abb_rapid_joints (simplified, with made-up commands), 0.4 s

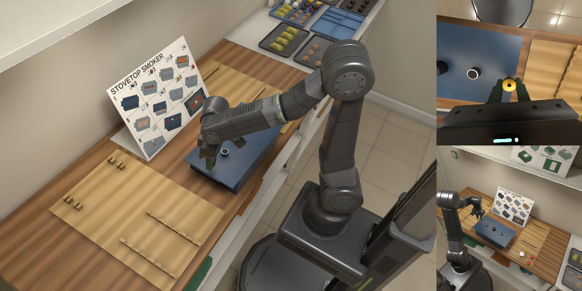R joints -26 23 99 0 58 -166, 447 119 133, 0 0 -100, -22 98 0, 27. Torso joints 396. Base. Camera 95 743 1036, 31 -58 -75, -84 -54 7
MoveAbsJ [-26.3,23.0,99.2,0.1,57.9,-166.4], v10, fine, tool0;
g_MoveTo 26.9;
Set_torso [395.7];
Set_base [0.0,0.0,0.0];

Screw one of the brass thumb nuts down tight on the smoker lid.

MoveAbsJ [-26.3,24.9,100.7,0.1,54.5,-166.4], v60, fine, tool0;
g_MoveTo 17.1;
Set_base [0.0,0.2,0.0];
